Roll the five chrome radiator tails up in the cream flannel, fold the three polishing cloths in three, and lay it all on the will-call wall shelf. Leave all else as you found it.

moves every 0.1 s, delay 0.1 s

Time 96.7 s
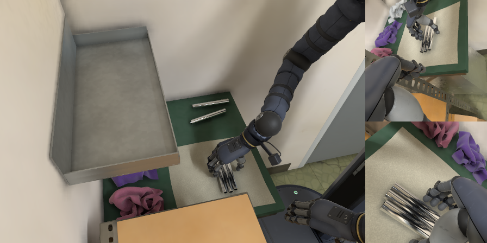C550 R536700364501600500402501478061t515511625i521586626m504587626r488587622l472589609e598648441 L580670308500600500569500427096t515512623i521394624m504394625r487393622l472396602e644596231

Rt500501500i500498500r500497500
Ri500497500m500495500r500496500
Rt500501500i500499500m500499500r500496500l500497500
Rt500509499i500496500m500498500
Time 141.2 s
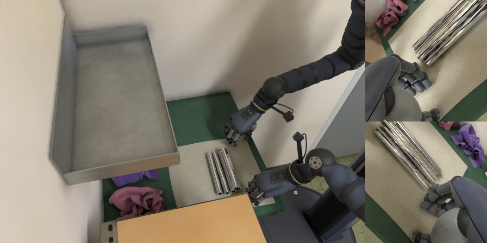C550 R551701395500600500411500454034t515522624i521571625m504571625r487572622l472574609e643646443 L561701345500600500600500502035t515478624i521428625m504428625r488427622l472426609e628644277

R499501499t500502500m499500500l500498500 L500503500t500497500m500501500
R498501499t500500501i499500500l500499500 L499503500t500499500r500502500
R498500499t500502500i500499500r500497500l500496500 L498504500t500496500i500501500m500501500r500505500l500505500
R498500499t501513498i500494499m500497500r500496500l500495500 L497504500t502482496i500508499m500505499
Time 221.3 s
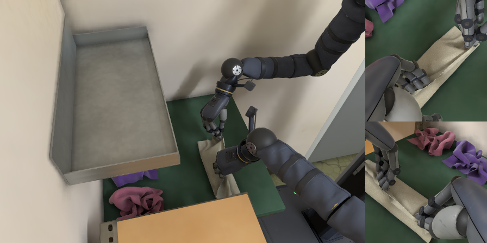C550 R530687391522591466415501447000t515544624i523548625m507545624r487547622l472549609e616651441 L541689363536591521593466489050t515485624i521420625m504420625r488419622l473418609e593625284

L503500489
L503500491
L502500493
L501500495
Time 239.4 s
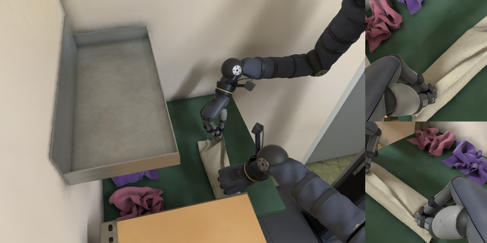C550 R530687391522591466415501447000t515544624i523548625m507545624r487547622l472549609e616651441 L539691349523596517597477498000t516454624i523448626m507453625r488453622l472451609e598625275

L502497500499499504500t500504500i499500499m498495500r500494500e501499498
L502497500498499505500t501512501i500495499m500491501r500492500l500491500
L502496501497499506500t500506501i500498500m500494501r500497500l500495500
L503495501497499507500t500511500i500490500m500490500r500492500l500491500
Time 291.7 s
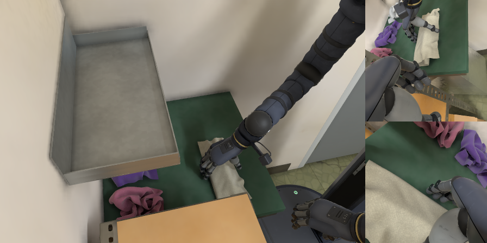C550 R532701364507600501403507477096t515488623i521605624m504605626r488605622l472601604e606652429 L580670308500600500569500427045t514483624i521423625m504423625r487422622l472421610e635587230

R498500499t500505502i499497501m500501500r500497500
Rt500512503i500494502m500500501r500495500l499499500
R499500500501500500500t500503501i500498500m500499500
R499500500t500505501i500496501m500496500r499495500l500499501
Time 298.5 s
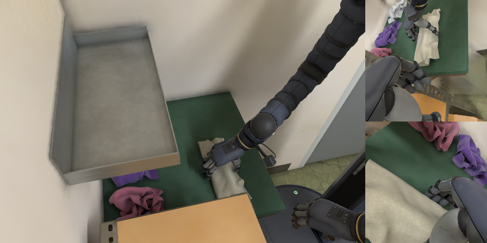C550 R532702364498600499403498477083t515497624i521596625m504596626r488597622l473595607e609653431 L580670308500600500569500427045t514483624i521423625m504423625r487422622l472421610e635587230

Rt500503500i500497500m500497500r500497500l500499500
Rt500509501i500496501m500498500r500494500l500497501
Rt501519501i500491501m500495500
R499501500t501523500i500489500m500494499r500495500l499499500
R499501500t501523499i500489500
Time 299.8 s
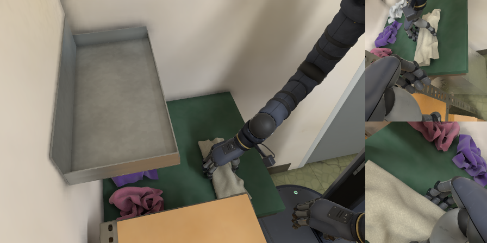C550 R531702363499600499403499477067t515505625i521587626m504588625r487587622l473583611e609652431 L580670308500600500569500427045t514483624i521423625m504423625r487422622l472421610e635587230

hold
Rr500496500
hold
hold
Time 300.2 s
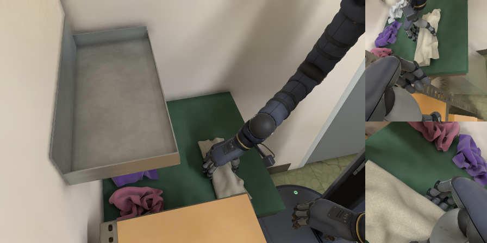C550 R531702363499600499403499477067t515505625i521587626m504588625r487587622l472585609e609652431 L580670308500600500569500427045t514483624i521423625m504423625r487422622l472421610e635587230

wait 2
R498499500500501502500
R498497500
R498496499
R498494499
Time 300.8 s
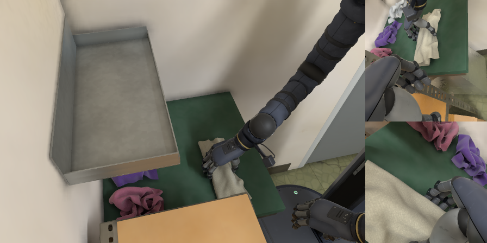C550 R531702364498600500403498477067t515506625i521587625m504588625r487587622l472585609e609653430 L580670308500600500569500427045t514483624i521423625m504423625r487422622l472421610e635587230

R499491499
R500489500500500501500
R500488500
R501486500
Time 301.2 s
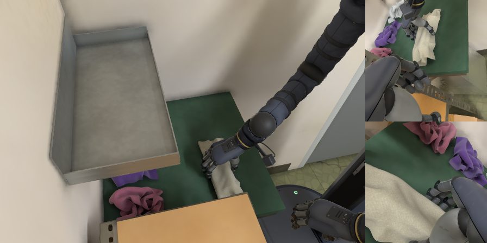C550 R531699363497600500403497478067t516506625i521587625m504588625r487586622l472585609e609653430 L580670308500600500569500427045t514483624i521423625m504423625r487422622l472421610e635587230

R501486500t501525495i499484499m500490500r500494500l500496500
R501489500t501516495i499485497m500488499r500488500l500489500e496499503
R500490501t500512496i500487498m500488499r500487500l500488500
R500492501t500507498i500491498m500490499r500489500l500489500
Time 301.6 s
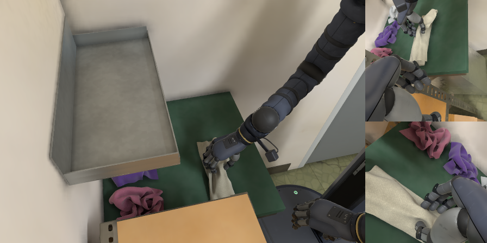C550 R531693363497600500403497478020t517537620i520569624m504576624r487579622l472580609e608652431 L580670308500600500569500427045t514483624i521423625m504423625r487422622l472421610e635587230

R500496500t499498501i500497500r500492500l500492500
Rt499493503i500501501r500494500l500494500
Rt499491504m500499501r500495500l500495500
Rt499492503i500503501
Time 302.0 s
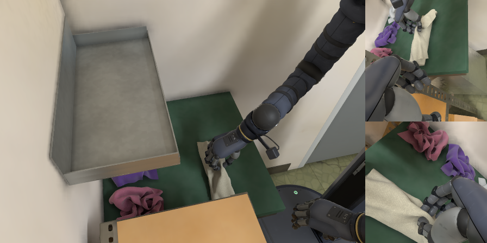C550 R531691363497600500403497478009t516540620i520562623m504566623r487566622l472568609e607652431 L580670308500600500569500427045t514483624i521423625m504423625r487422622l472421610e635587230

Rt499494502i500502501m500500501r500498500l500497500
Rt499487502i500508501m500505501r500508500l500508500
Rm500506501l501509500
Ri500506501r500508500
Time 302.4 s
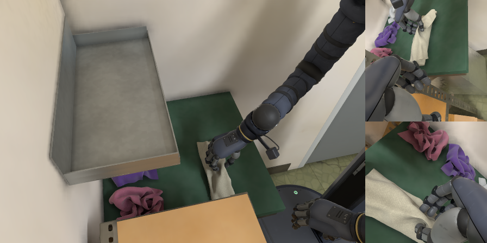C550 R531691363497600500403497478021t515530623i521566625m504567625r487565622l472566609e607652431 L580670308500600500569500427045t514483624i521423625m504423625r487422622l472421610e635587230

Rm500502500
Rl500501500
hold
hold
hold
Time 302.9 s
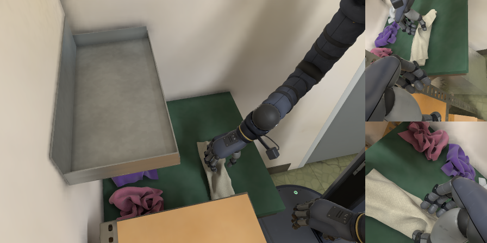C550 R531691363497600500403497478035t515522624i521572626m504572625r487573622l473574609e607652431 L580670308500600500569500427045t514483624i521423625m504423625r487422622l472421610e635587230

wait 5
R501500499500500499500
R503501498
R504501498500500498500
R503501499
R501500500
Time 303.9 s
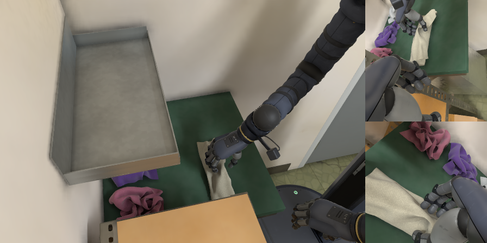C550 R532692363499600500403499478035t515522624i521572626m504572625r487573622l473574609e608652431 L580670308500600500569500427045t514483624i521423625m504423625r487422622l472421610e635587230

hold
Rt500491500i500508500m500508500r500508500l500507500
R502500500t500486500i500513500m500513500r500512500l500514500
R504500501500500499500t500493500i500507500m500507500r500507500l500507500
R506500501t500497500i500503500m500503500r500503500l500503500
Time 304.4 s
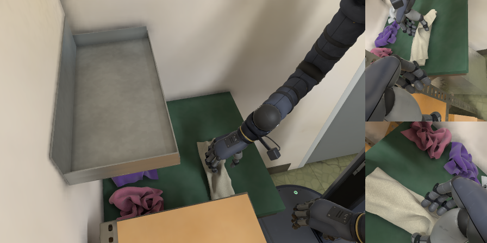C550 R533692363500600500403500478049t515515624i521579626m504579625r487579622l473581609e608652431 L580670308500600500569500427045t514483624i521423625m504423625r487422622l472421610e635587230

R508500502501500499500t501507500i500498500m500499500r500495500l500494500
R510500502501500498500t501516498i500494499m500497499
R511501502t500506500i500495500m500495500r500495499l500495500
R511502502500499498500t500503500i500495500r500494499l500495500
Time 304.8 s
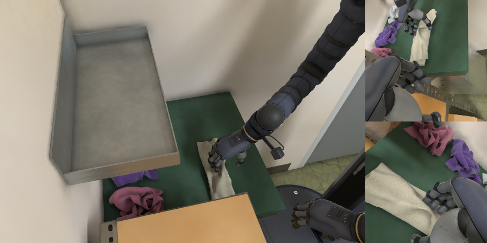C550 R536692363502600501403502478047t515518624i521580625m504581625r487579622l472580609e610652431 L580670308500600500569500427045t514483624i521423625m504423625r487422622l472421610e635587230

R512503503500499497500t500497501i500497500m500496500r500497500l500497500
R512504503501500497500t500500501i500499500m500501500r500496500l500496500
R512506503501500497500t500497500m500499500r500502500l500502500
R512507503501500497500
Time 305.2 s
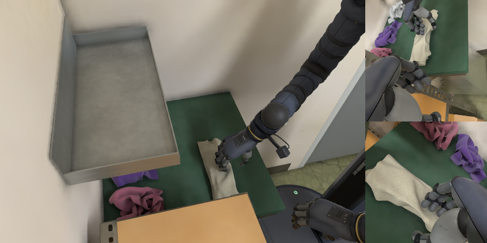C550 R541693365505600501403506477040t515521624i521575625m504576625r487574622l472576609e613652433 L580670308500600500569500427045t514483624i521423625m504423625r487422622l472421610e635587230

R511507503t500496500i500502500m500500501r500504500l500504500
R511506503500500498500m500501500
R510502503499499498500t500496500i500504500m500503500r500504500l500504500
R508495504498497500500
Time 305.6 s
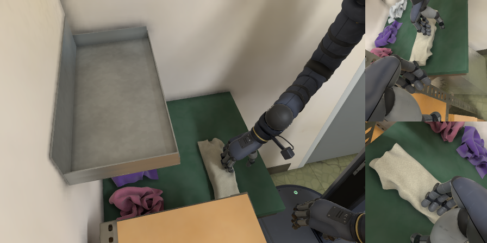C550 R547696366509600502403510477045t515517624i521577625m504577625r487577621l472579609e617652435 L580670308500600500569500427045t514483624i521423625m504423625r487422622l472421610e635587230

R506490504497496502500t500496500i500504500m500504500r500505500l500504500
R502488503497496502500t500497500r500503500l500503500
R499488502498496501500t500495500i500504500m500504500r500504500l500504500
R496488501498497501500m500503500
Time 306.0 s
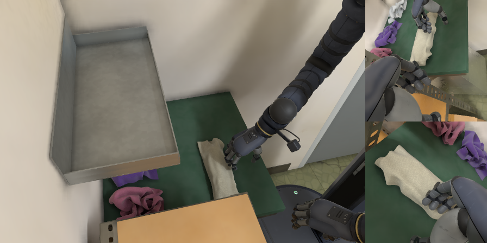C550 R549692367507600499404507472053t515513624i521581625m504581625r487582621l472583609e618651439 L580670308500600500569500427045t514483624i521423625m504423625r487422622l472421610e635587230

R495488500498497501500t500496500i500504500m500504500r500504500l500503500
R496488500498497500500
R496489501499497500500t500497500i500503500m500503500r500503500l501501500
R496491501499498501500l501502500
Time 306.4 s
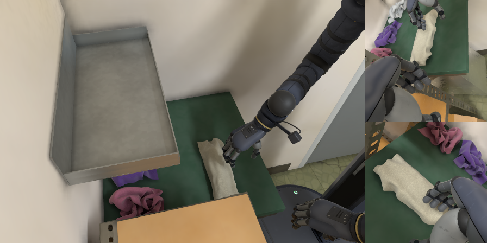C550 R547687367506600496406505467061t515509624i521585625m504585625r487586621l472588609e615651441 L580670308500600500569500427045t514483624i521423625m504423625r487422622l472421610e635587230

R497493500499499501500m500502500r500502500
R498495500499499500500i500501500
R499497500
hold
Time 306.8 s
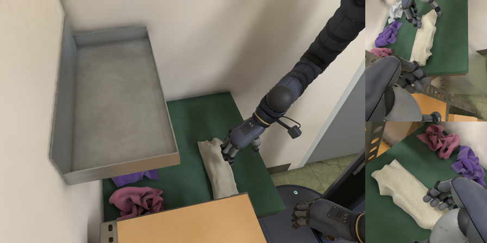C550 R546684367506600495407503464065t515507624i521587625m504587625r487588621l473590609e614650442 L580670308500600500569500427045t514483624i521423625m504423625r487422622l472421610e635587230

R500499500
hold
hold
R499500501500499500500
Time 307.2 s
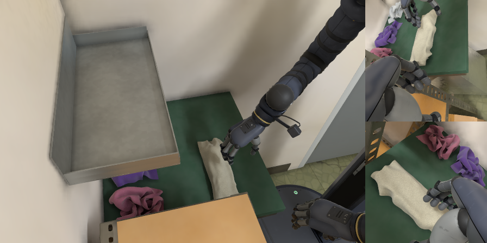C550 R546683367506600495407504464065t515507624i521587625m504587625r487588621l473590609e613650442 L580670308500600500569500427045t514483624i521423625m504423625r487422622l472421610e635587230

R494500505
R486499511e499500499
R477498519500499500500e502502494
R472497525e503503492
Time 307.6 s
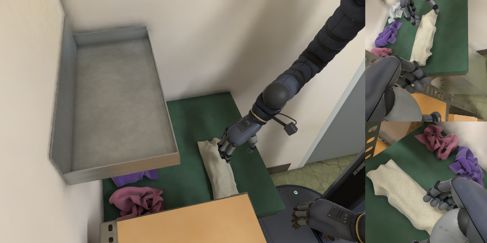C550 R543683370506600495407504463065t515507624i521587625m504587625r487588621l473590609e613650443 L580670308500600500569500427045t514483624i521423625m504423625r487422622l472421610e635587230

R470497530499498501500e503502492
R471497533e503502493
R475497533499499502500e503502493
R481497528498500502500e503502494
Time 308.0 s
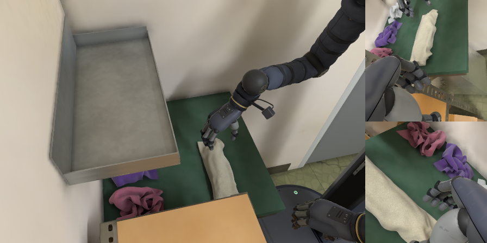C550 R530682382506600494408503461065t515507624i521587625m504587625r487588621l473590609e614651439 L580670308500600500569500427045t514483624i521423625m504423625r487422622l472421610e635587230

R489498519e502501496
R495499510500500501500e501501498
hold
hold
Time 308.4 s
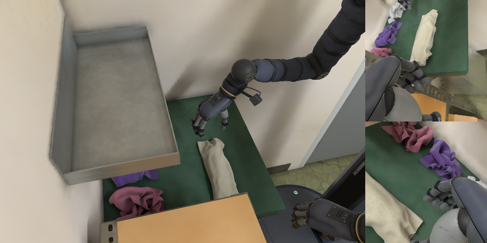C550 R524681391504600492408500461065t515507624i521587625m504587625r487588621l473590609e615651438 L580670308500600500569500427045t514483624i521423625m504423625r487422622l472421610e635587230

hold
Rt500499500i500501500m500501500l500501500 L498500503500498500500t501501500i500499500m500499500r500499500l500499500
R500501500t500498500i500502500r500501500l500502499 L496501506500497500500t501503500i500498500m500498500r500498500l500498500
Rm500501500 L494502509500495500500
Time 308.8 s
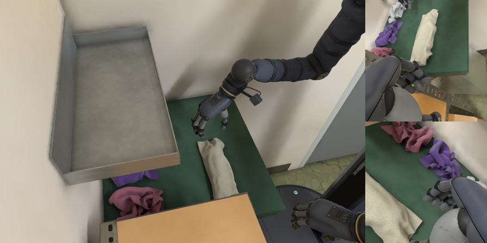C550 R524681391503600492408500461066t515507624i521587625m504587625r487588621l473590609e615652438 L580670309500600500570500428046t515483624i521423625m504423625r487422622l472420610e635587230

R500501500t500498500i500502500m500502500r500502500l499503499 L492503510499494500500t500504500i500497500m500497500r500497500l500497500
R500502500 L490502513499493501500
R500502500t500497500i500503500m500503500r500503500l499505498 L488502515500491501500t500503500i500496500m500497500r500496500l500496500
R500502500 L487504518500490501500t500503500m500497500
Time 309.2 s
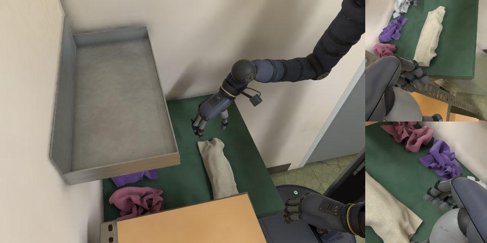C550 R524682391503600492408500461070t515505624i521590625m504589625r487590621l473590609e615652438 L576671313500600499576500435053t515487624i521420625m504419625r487419622l472417610e631593232

R500502500t500496500i500503500m500504500r500504500l500504498 L486504519499489501500t500503500i500496500m500497500r500497500l500497500
R500503500 L485504520499488500500t500503500i500497500m500497500r500497500l500497500
R500503500t500497500i500503500m500503500r500503500l499506498 L484504521499488500500t500503500i500497500m500497500r500497500
R499503500 L485504521499488501500t500504500i500497500m500496500r500496500l501497499e477520520
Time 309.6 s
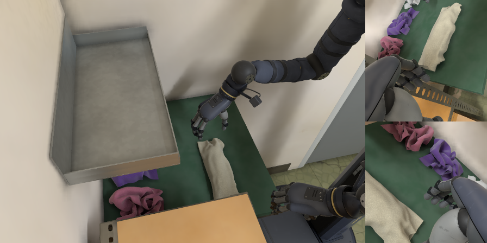C550 R524683391503600492408500461077t515501624i521593626m504593625r487594621l473591608e615652438 L570673321500600498586500448060t515490624i521416625m504416625r487415622l472413610e623603238

R499502500t500497500i500503500m500503500r500503500l499506498 L485504520499488501500
R500502500 L484504519499489501500t500504500i500496500m500496500r500496500l500496499
R500502500t500496500i500503500m500504500r501504500l500503498 L484505518499489501500r500498500l499496499
R500502500 L482506515498488501500t500506500i500494500m500495500r500495500l499494498
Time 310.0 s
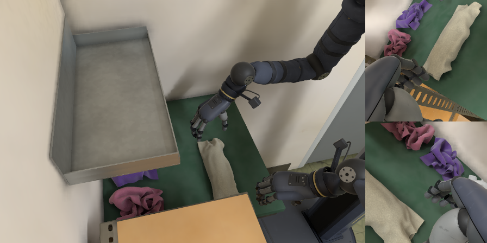C550 R524684391503600492408500461084t514497624i521596626m504596625r487597621l472596606e615652437 L563674330499600497594500465067t515494624i521412625m504412625r487411622l473411609e613612247

R500502500t501497500i500503500m500503500r500503500l500504498 L480506513498488501500t500503500i500498500m500498500r500498500l500498499
R500503500 L479507512498489500500t500507500i499494500m500494500r500493500l500495498
R500503500t500497500i500503500m500503500r500503500l499505497 L479507512498489500500t500503500i499497500m500497500r500497500l500497499
R500502500t500498500 L479508511498490501500t500507500i500493500m500493500r500493500l500494497
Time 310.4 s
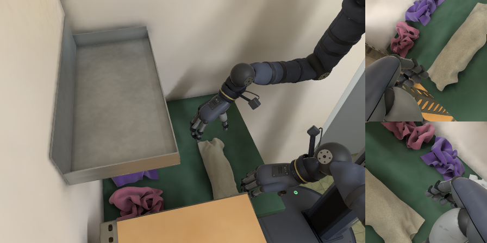C550 R524685391503600492408500461091t515494624i521600625m504600625r487600622l473598606e615652437 L554677336499600494598499482077t515499624i521407625m504407625r487407622l472406607e606619258

R500502500t500497500i500503500m500504500r500503500l499504498 L479508509498491501500t500503500i500497500m500497500r500497500l500498499e486507522
R500502500 L479509504498493500500t500506500i500497501m500493500r500494500l500495498e488503517
R500503500t500498499i500502499m500503500r500503500l499505497 L478510499499495500500t500503500i500497500m500496500r500497500e492501511
L480510497500497501500t500504500i500495500m500495500r500495500l500495497e495501508
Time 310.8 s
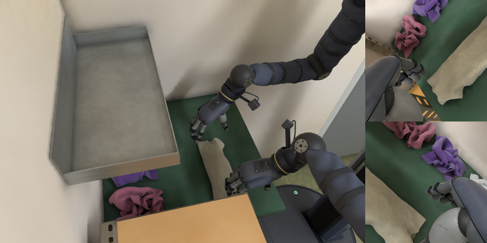C550 R524686391503600492408500461096t515491624i521602625m504604625r487603622l472601604e615652437 L545681340500600491600499496090t515506624i521401626m504401625r487400622l472402606e600622268

R500501499t500498500i500504499r500502500 L482510496500498501500t500503499i500496499m500496500r500496500l500497498e496501506
R500501499 L485508497500498500500i500497499
R500501500t500499500m500501500r500501500l500504498 L488506498500498500500t500503499i500498499m500497500r500497500l500498499
R500501500 L490505499
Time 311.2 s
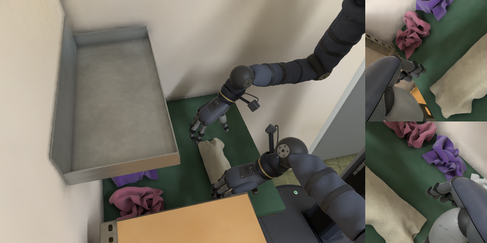C550 R524687391503600492408500461096t515488623i521603625m504605625r487606622l472601604e616652437 L537686338501600491600499500096t515510623i521396625m504395626r487395622l472397603e598623271

L493504499500499501500i500497499
R500501500
hold
L500500500
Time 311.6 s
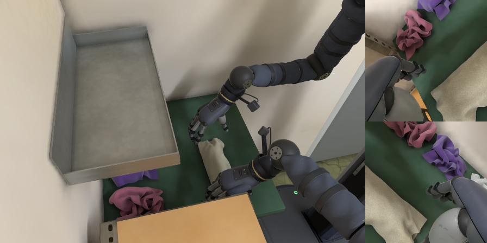C550 R524687391503600492408500461096t515488623i521604625m504606625r487607622l472604602e616652437 L533687338500600491600500502096t515512623i521396625m504394626r487393622l472396602e597623273

hold
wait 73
R501502500 L500502500t500499501m500501500r500501500
R501505500500501500500 L500505500t500498501i500501501m500502500r500502500l500501501
R502508500500502500500 L500508499500499500500
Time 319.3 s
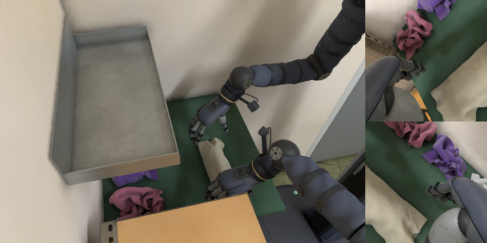C550 R524688391503600492408500461096t515488623i521604625m504606625r487607622l472604602e616652437 L533688338500600491600500502096t515512623i521395624m504394626r487393622l472396602e597623273

R502511500500502500500 L500511499t500498501i500502501m500502500r500502500l500502501
R502512500500502500500 L500512500500499500500t500495501i500503501
R502512500500502501500 L500512500t500498501i500502501m500502500r500502500l500501501
R502512501501502501500 L499512499499499500500
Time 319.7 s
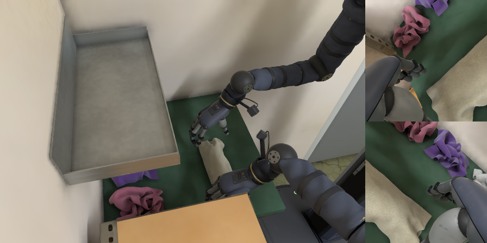C550 R524692391503600492407500463096t515488623i521604625m504606625r487607622l472604602e618652436 L533692338500600491600500503096t515510624i521397625m504396625r487396622l472398603e598625274

R502512500501502500500e502500502 L499512500t500499500i500501500m500503500r500503500
R502512500500502500500e501500502 L500512500500499500500t500496501i500502501m501500500l500501501
R501511501500502500500e503500499 L500512499t500499500i500501500m500502500
R501508500500502500500e502499500 L500509499500499500500
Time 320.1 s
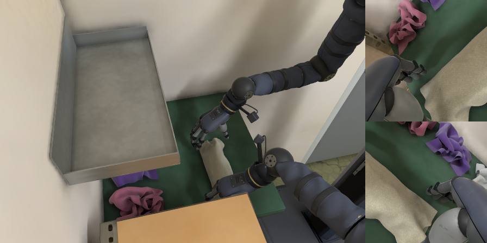C550 R525698391503600493406500466096t515488623i521604625m504606625r487607622l472604602e619652436 L533698338501600490600500505093t515507625i521399626m504398625r487399622l472399604e599627277

R501506500e500499504 L500506500
R501504500501501500500e500500504 L500503500
R500501500
hold
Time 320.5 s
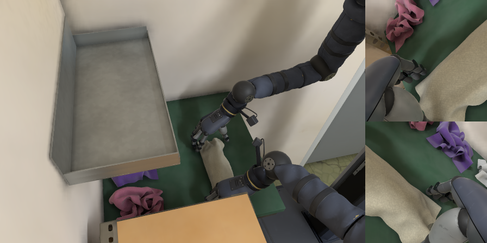C550 R526701391502600493405500468096t515488623i521604625m504606625r487607622l472604602e620652437 L533701337501600490600500506092t515506624i521400626m504399625r487399622l472399604e599628278

hold
L500500500
R500500500 L500501500
R500501500 L500502500
L500502500
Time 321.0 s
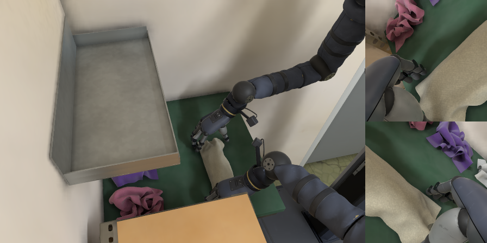C550 R525701391502600494405500469096t515488623i521604625m504606625r487607622l472604602e619652437 L533701337501600490600500506092t515507624i521400626m504400625r487399622l472399604e599628278

L500502500
R501501500 L501503500
L501503500
R500501500 L500503500
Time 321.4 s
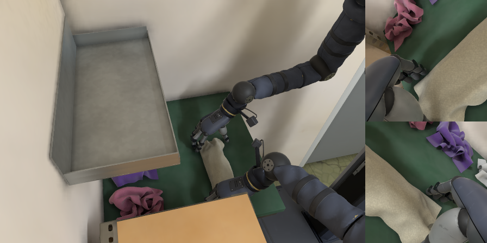C550 R525701391502600493405500468096t515488623i521604625m504606625r487607622l472604602e619652437 L533702337501600490600500506092t515507624i521399626m504399625r487399622l472399604e599629278

hold
Lm501500500
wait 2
Rt500503501i500498500r500498500l500498501 L501503500t500497500i500501500m501501500r500502500l500502501
R500501499t500508502i500496501m500498500 Lt500490502i500504501m500503501
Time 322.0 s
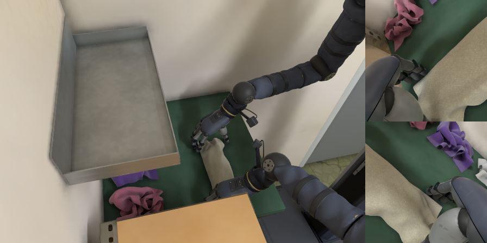C550 R526701391502600494405500468096t515488623i521604625m504606625r487607622l472604602e619652437 L533702337500600490600501506092t515507624i521400626m504400625r487399622l472399604e599629278

Rt500503501i500499500m501500500r500498500 Lt500483503i500508502m500506501
R499501500t500499500i500504499m500498500 L500502500t500483502i500509501
R499501500t499500500m501500500r500495500l500497502 Lt501477501i500512501m501508500r500505500l500504502
Rt500506501i500502499m500498500r500495500 Lt502473500i500514502m501507500
